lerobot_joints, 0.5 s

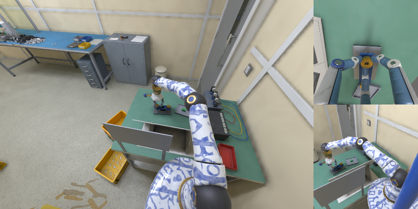R joints -6 70 52 57 -52 73 69, 607 282 71, 0 -1 -100, 94 -33 0, 23, tips 0 -17 146, 18 12 147, -17 8 147. Torso joints 595. Base. Head 11 49. Camera 17 166 767, 65 13 -75, 20 -98 0
{"j1.pos": -5.9, "j2.pos": 70.3, "j3.pos": 52.1, "j4.pos": 56.8, "j5.pos": -51.5, "j6.pos": 72.7, "j7.pos": 69.0, "grip.pos": 16, "thumb_x.pos": 0.0, "thumb_y.pos": -17.4, "thumb_z.pos": 146.0, "index_x.pos": 17.8, "index_y.pos": 12.3, "index_z.pos": 146.8, "middle_x.pos": -17.1, "middle_y.pos": 8.1, "middle_z.pos": 146.7, "t1.pos": 594.7, "forward.pos": 0.0, "left.pos": 0.0, "turn_left.pos": 0.0, "pan.pos": 11.5, "tilt.pos": 48.6}

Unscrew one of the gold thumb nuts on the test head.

{"j1.pos": -4.0, "j2.pos": 73.3, "j3.pos": 59.4, "j4.pos": 56.6, "j5.pos": -58.5, "j6.pos": 75.6, "j7.pos": 5.7, "grip.pos": 6, "thumb_x.pos": 0.0, "thumb_y.pos": -5.5, "thumb_z.pos": 141.0, "index_x.pos": 1.7, "index_y.pos": 0.2, "index_z.pos": 137.8, "middle_x.pos": 1.8, "middle_y.pos": 2.1, "middle_z.pos": 136.7, "t1.pos": 595.4, "forward.pos": 0.0, "left.pos": 0.0, "turn_left.pos": 0.0, "pan.pos": 11.4, "tilt.pos": 48.6}
